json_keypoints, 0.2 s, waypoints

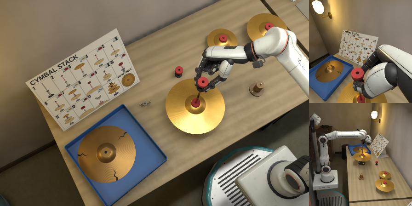R 536 188 321, -19 58 -79, 94 34 3, 3, tips 22 48 176, 23 81 178, 9 64 89, -14 61 79, -31 59 72. Camera 253 585 1335, 29 -20 -94, -55 -83 0
{"arm": {"points": [559.4, 117.8, 416.1, 525.6, 183.5, 320.9, 547.1, 191.5, 321.5], "thumb": [21.7, 48.1, 176.3], "index": [22.6, 81.1, 178.3], "middle": [9.3, 63.8, 89.3], "ring": [-14.2, 60.7, 79.3], "little": [-31.1, 59.3, 72.0]}}

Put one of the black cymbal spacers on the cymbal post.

{"arm": {"points": [558.6, 117.3, 407.5, 527.1, 183.8, 312.2, 546.2, 190.8, 312.9], "thumb": [22.0, 59.4, 173.1], "index": [24.8, 69.1, 174.1], "middle": [9.3, 63.7, 89.1], "ring": [-14.6, 60.7, 79.5], "little": [-30.3, 58.9, 72.6]}}
